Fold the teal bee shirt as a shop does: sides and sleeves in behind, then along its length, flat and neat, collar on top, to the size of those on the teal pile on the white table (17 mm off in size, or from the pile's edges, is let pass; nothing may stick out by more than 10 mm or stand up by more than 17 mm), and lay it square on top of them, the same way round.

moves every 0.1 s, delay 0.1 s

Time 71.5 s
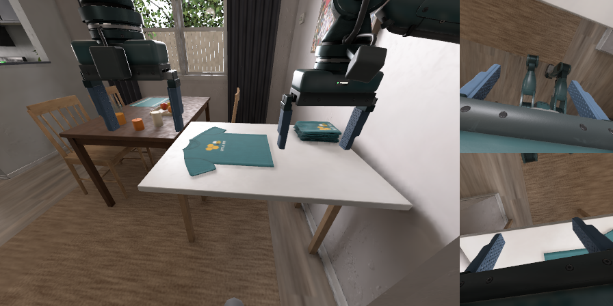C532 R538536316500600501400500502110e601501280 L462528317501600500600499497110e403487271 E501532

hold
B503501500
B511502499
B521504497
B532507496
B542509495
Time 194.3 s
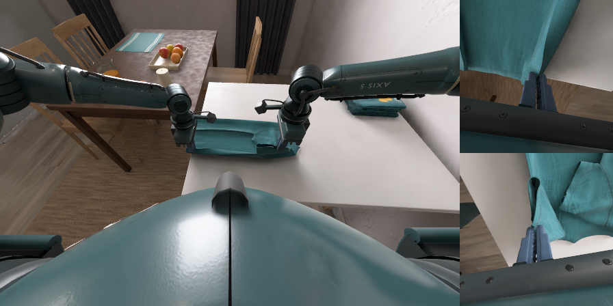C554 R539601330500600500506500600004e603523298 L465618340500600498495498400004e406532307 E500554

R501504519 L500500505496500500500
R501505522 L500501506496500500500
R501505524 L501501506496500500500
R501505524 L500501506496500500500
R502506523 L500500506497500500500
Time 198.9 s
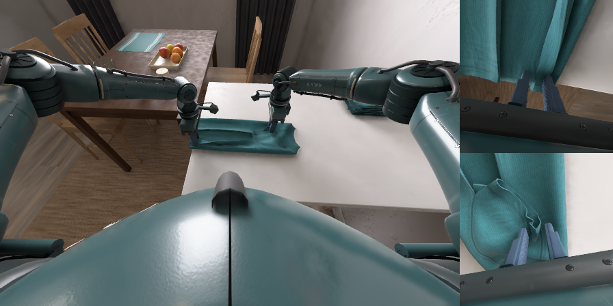C554 R542620370500600502506498600028e581540311 L465622355500600496495496400021e415536311 E500554

R500501510501500500500 L500500508
R500501509502500500500 L500501508501500500500
R501500509502500500500 L501501508501500500500
R501500509 L501500507
R500501507 L500500505501500500500
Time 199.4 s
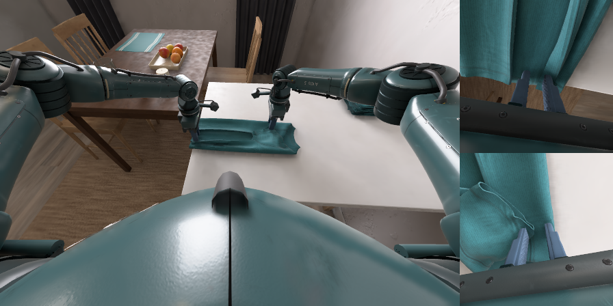C554 R542620376500600504506496600028e577542312 L466622360500600499495499400021e417537311 E500554

R500500504501500500500 L500500503
R501500502 L500500502
hold
R500500500
hold
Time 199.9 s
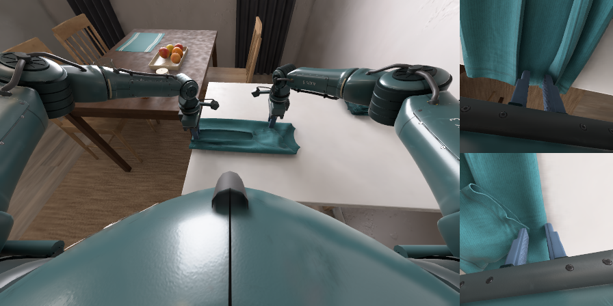C554 R542621378500600505506495600028e577542312 L466622361500600499495499400021e418537311 E500554

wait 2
R501496501 L500497502
R502491501 L499494503
R504486501500499500500 L498491503
R505484501500497500505 L497490503
R507483500499493500500e506486498 L497490503
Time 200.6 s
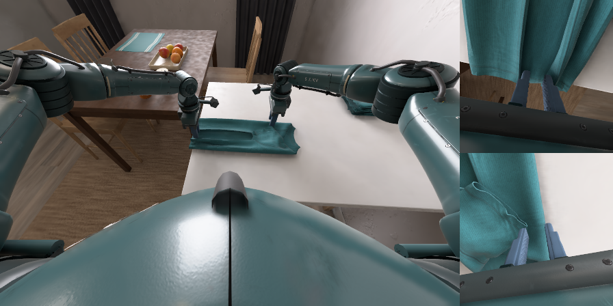C554 R543617378500600505505495600028e578541312 L465620362500600500495500400021e418536311 E500554

R508483498499489500509e507486499 L496491503
R510484497499487500500e510491498 L496492502
R511485495499486499505 L495492501
R511485494499486499500 L495492501
R511486494499486500504 L495493501
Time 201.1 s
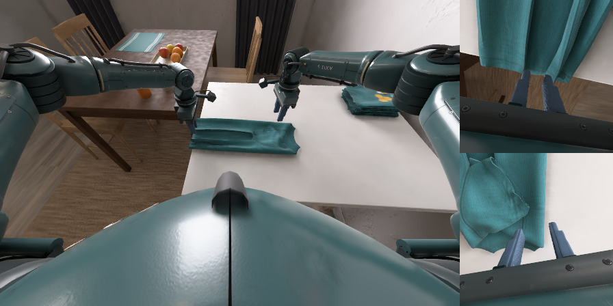C554 R548608377500600504485496599042e583534310 L463615363500600500495500400021e416534311 E500554

R512487492498486500500 L494494501
R513488490498486500504 L494494501
R514489489499486500500 L494494501
R515490488499486500505 L493495501
R516492486499487500500 L493497501
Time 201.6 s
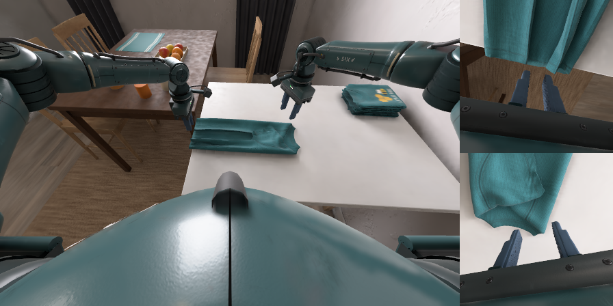C554 R556600371500600502456498590054e593530306 L460611364500600500495500400021e413532310 E500554

R516494485499487500503 L493498501e497494498
R516495485499487500500 L492498500e496495498
R515497486498488499500 L493498500
R512498488498491499500 L494499500
R509499491499494500500 L496500501
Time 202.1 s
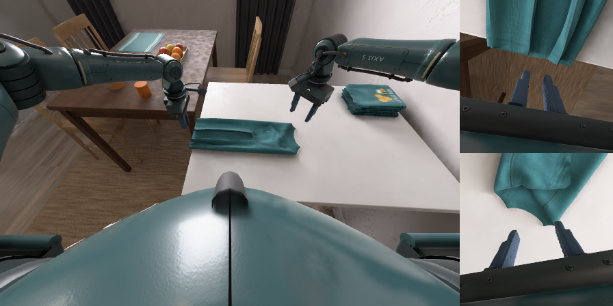C554 R563598364500600501438500578058e601528301 L456610364500600500495500400021e411531309 E500554

R505500495
R502500499500499500503 L499500500
hold
hold
hold
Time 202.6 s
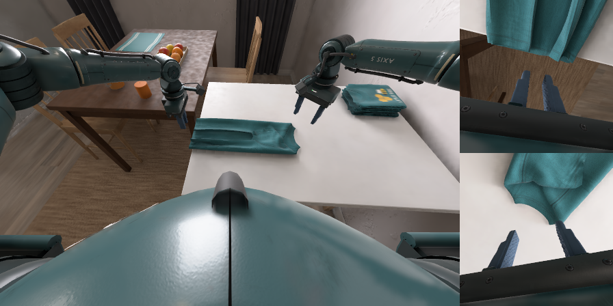C554 R566597362500600500433500574061e604528299 L455610364500600500495500400021e411531309 E500554

hold
L503500496
L505500491500500500497
L507501487
L510502484
L511503483
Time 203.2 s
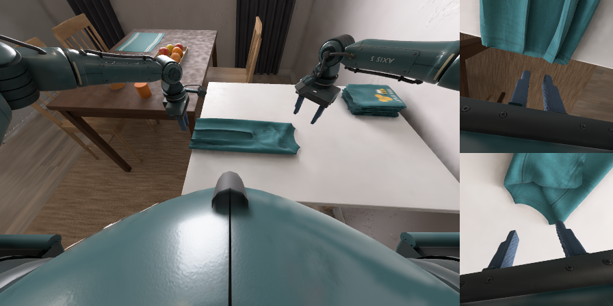C554 R566597362500600500433500574061e604528299 L457610361500600500494500400021e409530308 E500554

L510503484
L509504486
L509505488500500500496
L508506490
L507506492e504499502
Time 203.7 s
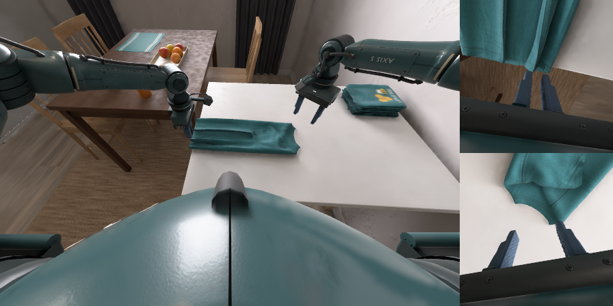C554 R566597362500600500433500574061e604528299 L463612352500600500495500400014e409530308 E500554

L505507494
L504507496
L503509499
L502511501500500500497
L501513504
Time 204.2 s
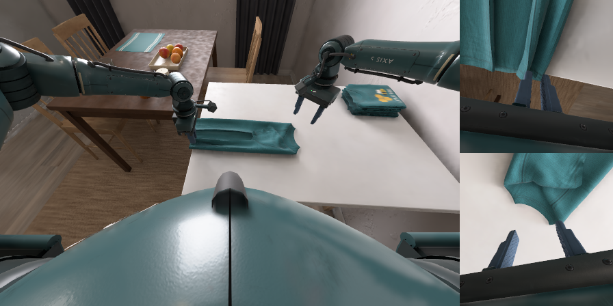C554 R566598362500600500433500574061e604528299 L465616350500600500495500400014e410531308 E500554

L501513507
L501512509
L500509509
L500507505
L500505502
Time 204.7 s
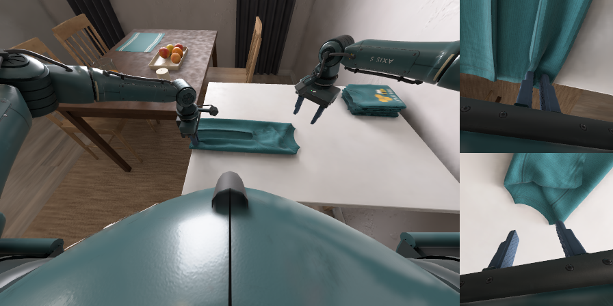C554 R566598362500600500433500574061e604528299 L465623354500600500495500400011e413536310 E500554

hold
hold
L500497500
L500493500
L498488501
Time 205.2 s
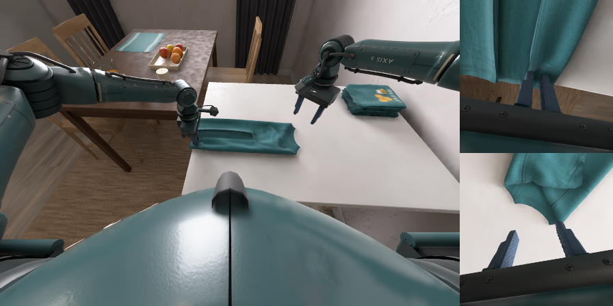C554 R566598362500600500433500574061e604528299 L465622354500600500495500400011e413536310 E500554

L497485502
L496484503e496490498
L494485504e495489497
L491486507e495491497
L489488509
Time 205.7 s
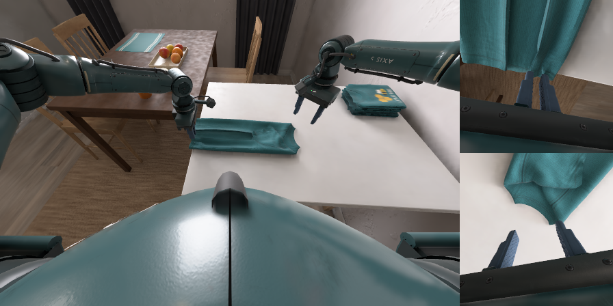C554 R566597362500600500433500574061e604528299 L462614356500600500494500400011e411531309 E500554

L487489511
L487492511
L489495510
L492497507
L496499503
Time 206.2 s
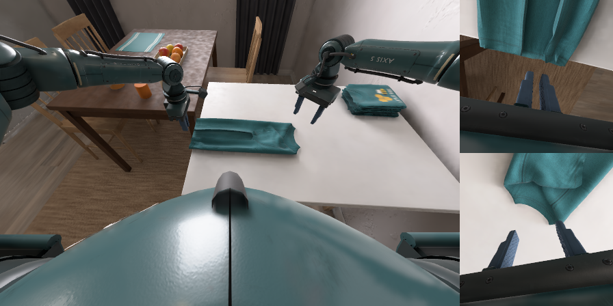C554 R566597362500600500433500574061e604528299 L456610361500600500494500400011e409530308 E500554

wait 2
L500500500
R501500500 B501501500
R503500500 B501503499
R504500500 B501505499
R505500499 B501507499
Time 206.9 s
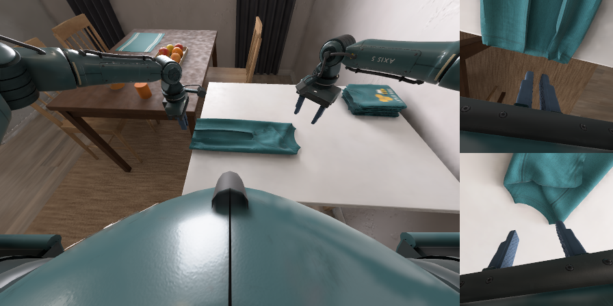C554 R567597362500600500433500574061e604528298 L456610362500600500495500400011e410530308 E500554

R506500499 B502508499
R507500499 B502509498
R508500499500499500500 B502511497
R509500498 B503512497
R509500498 B503513498
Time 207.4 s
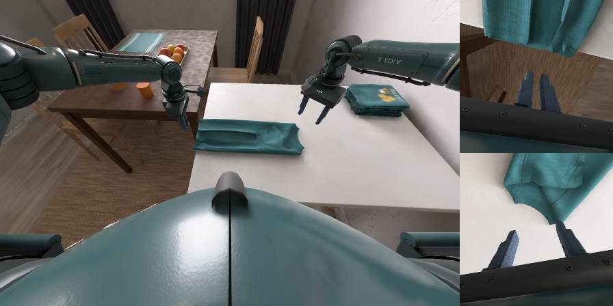C554 R571597361500600500433500574061e606528297 L456610362500600500495500400011e410530308 E500554

R511500499 B503514498
R512500499500499500500 B503514497
R512500499 B503515496
R512500499 B503515497
R512500498 B503516497
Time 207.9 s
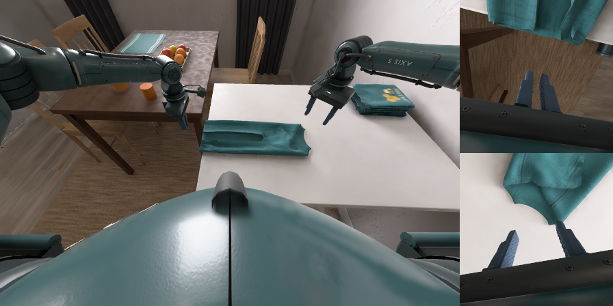C554 R578598361500600500432500573061e609529294 L456610362500600500495500400011e409530308 E500554

R512500498500499500500 B503516497
R512500498 B504516497
R512500499500499500500 B504516497
R512500499 B503515497
R511500499 B503515497
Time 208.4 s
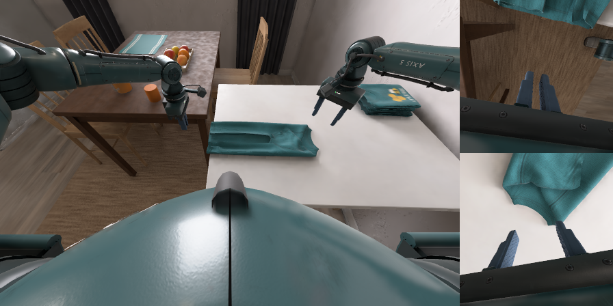C554 R584597360500600500431500572061e612529291 L456610362500600500495500400011e409530308 E500554

R511500499 B503514497
R510500499500499500500 B503513497
R510500499 B502512497
R509500499 B502511498
R507500499 B502510498
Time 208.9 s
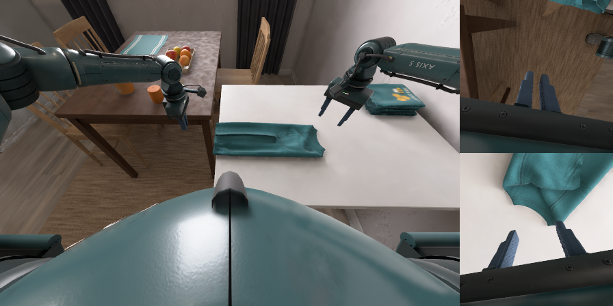C554 R590597359500600500430500571061e614529289 L456610362500600500495500400011e409530308 E500554

R506500500 B502508498
R505500500 B501506499
R505500499 B501505499
R503500499500499500500 B501504499
hold
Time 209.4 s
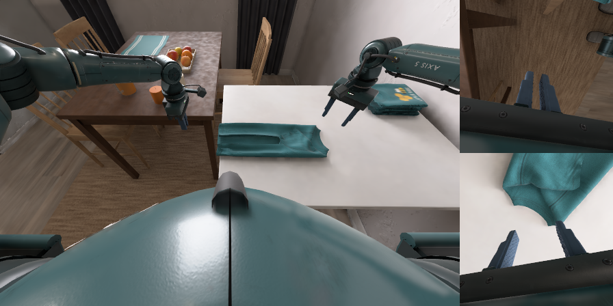C554 R592597359500600500430500571061e615530288 L456610362500600500495500400011e410530308 E500554

hold
hold
hold
hold
R499502500500498500500
R498504499500495501500
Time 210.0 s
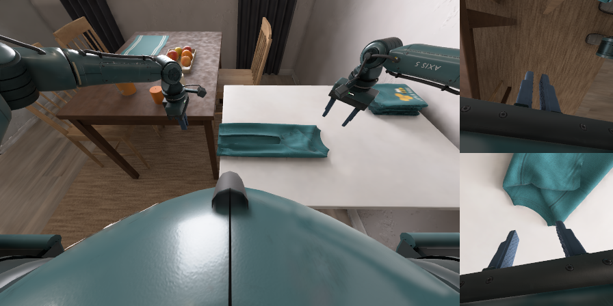C554 R592598359500600500429500570061e615530288 L456610362500600500495500400011e409530308 E500554

R497506498500492501500
R496508498501489501497
R495510498501487502500
R495510498501487502500
R495510498501487502500
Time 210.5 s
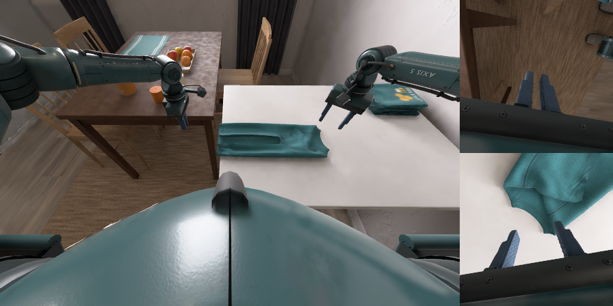C554 R590602358497600501417497556058e615531288 L456610362500600500495500400011e409530308 E500554

R495511498500487502500
R495511498500486502500
R494510498501486502500
R494511498501487502500
R495510498501487502500
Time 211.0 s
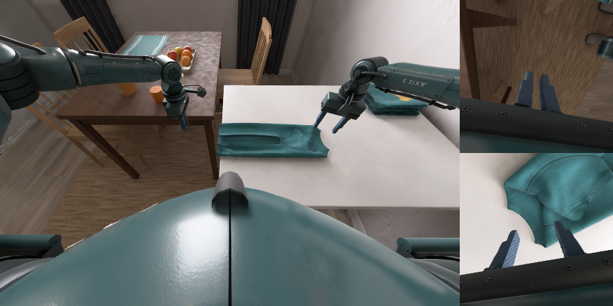C554 R587608357493600501405493530058e616535288 L456610362500600500495500400011e409530308 E500554

R495510498501487502500
R495510498501487502500
R495510498500487501500
R495509498500488501500
R496507499501491501500
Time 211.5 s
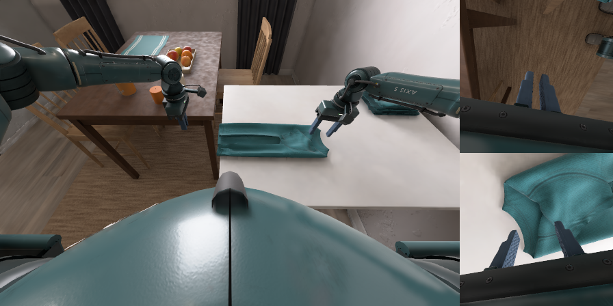C554 R584614356490600500401490506058e615538288 L456610362500600500495500400011e409530308 E500554

R498505499501494501500
hold
hold
R500500500
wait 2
R499501500
R499503500
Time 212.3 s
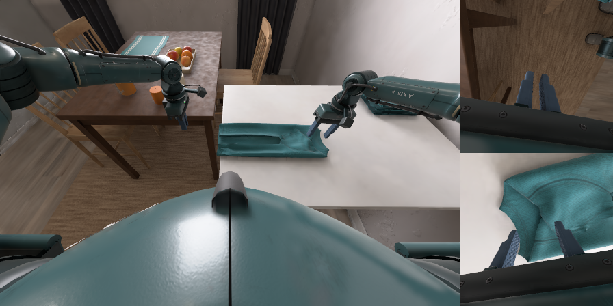C554 R583615356490599501401490501058e615538288 L456610362500600500495500400011e409530308 E500554

R499505500
R499506501500499500503
R498506501
R498507500500500499503
R499508500
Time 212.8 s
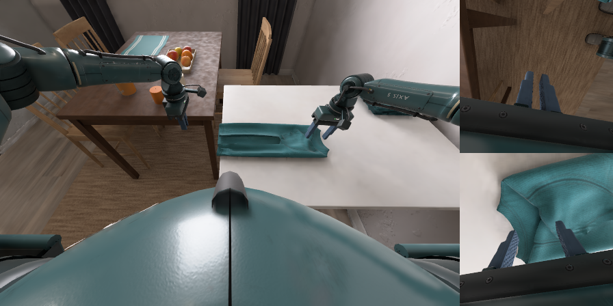C554 R583618356490599500401490500062e614540289 L456610362500600500495500400011e409530308 E500554

R499508500
R499507500
R500507500
R500507500
R500506500
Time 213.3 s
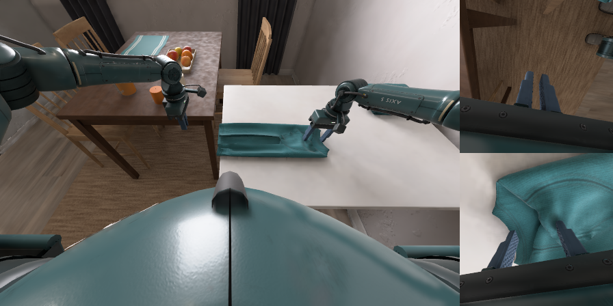C554 R582622356491600500400491501062e613542290 L456610362500600500495500400011e409530308 E500554

R500505500e498500503
R500504500e498499503
hold
hold
hold
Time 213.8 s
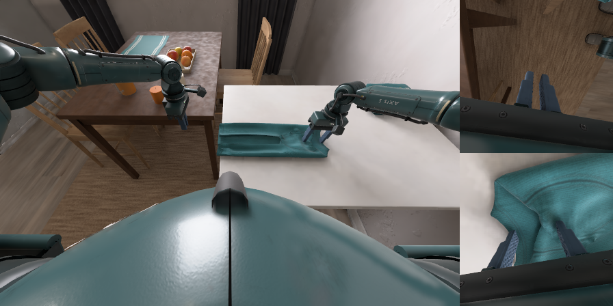C554 R582623356491600500400491501062e613541291 L456610362500600500495500400011e409530308 E500554

R500503500500500502500
R500503500500500504495
R499503500
R497503499499500503495
R496504499
R496504499500500503495
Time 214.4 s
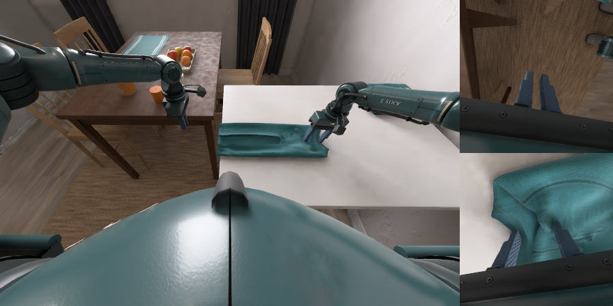C554 R582623356488599500401488501053e613541290 L456610362500600500495500400011e409530308 E500554

R496504499
R496504499500500503495
R495504499499500504500
R496504499499500504495
R496504499499499504500
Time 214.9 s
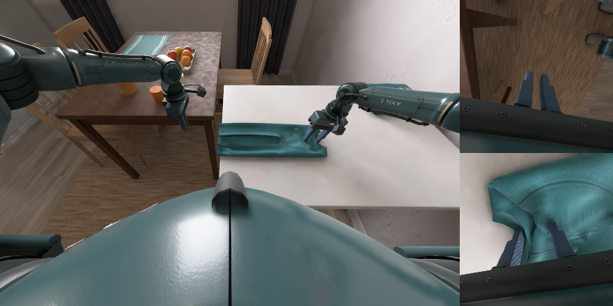C554 R580623356483599501401483501039e614542290 L456610362500600500495500400011e409530308 E500554

R496504499500499504500
hold
hold
R499505498499500501500
R499505498499500501495
R498504498
